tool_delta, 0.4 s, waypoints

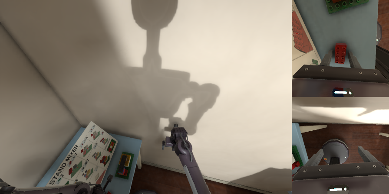R 178 725 268, 0 100 0, 99 0 -10, 110. L -232 852 29, 0 100 0, 87 0 -49, 50. Base. Camera 872, 0 68 73, 100 0 0

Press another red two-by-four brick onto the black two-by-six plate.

R500500500500500500500 L500499500500500500469 B500500500
